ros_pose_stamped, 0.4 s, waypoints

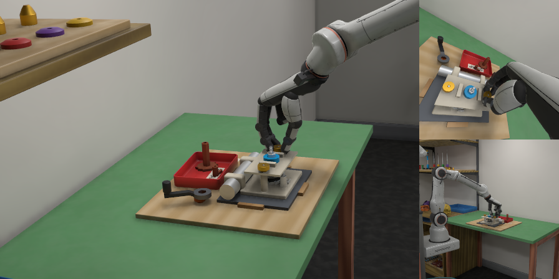R 600 -61 102, 1 0 -100, 99 -17 1, 14, tips 22 55 175, 34 90 178, 7 91 177, -14 61 79, -31 60 72. Base. Camera -66 1254 659, 52 -78 -34, -84 -53 -6
pose: {position: {x: 0.6001, y: -0.0614, z: 0.1016}, orientation: {x: 0.764, y: 0.645, z: 0.005, w: 0.002}}
gripper: {position: 0.0144}
thumb: {thumb_x: 0.0220, thumb_y: 0.0546, thumb_z: 0.1752}
index: {index_x: 0.0339, index_y: 0.0896, index_z: 0.1780}
middle: {middle_x: 0.0074, middle_y: 0.0909, middle_z: 0.1769}
ring: {ring_x: -0.0143, ring_y: 0.0611, ring_z: 0.0793}
little: {little_x: -0.0313, little_y: 0.0595, little_z: 0.0720}
base: {forward: 0.0000, left: 0.0000, turn_left: 0.000}

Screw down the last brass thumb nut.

pose: {position: {x: 0.5932, y: -0.0586, z: 0.1008}, orientation: {x: 0.766, y: 0.643, z: 0.002, w: -0.003}}
gripper: {position: 0.0000}
thumb: {thumb_x: 0.0313, thumb_y: 0.0845, thumb_z: 0.1622}
index: {index_x: 0.0297, index_y: 0.0670, index_z: 0.1693}
middle: {middle_x: 0.0075, middle_y: 0.0727, middle_z: 0.1691}
ring: {ring_x: -0.0145, ring_y: 0.0615, ring_z: 0.0788}
little: {little_x: -0.0307, little_y: 0.0595, little_z: 0.0720}
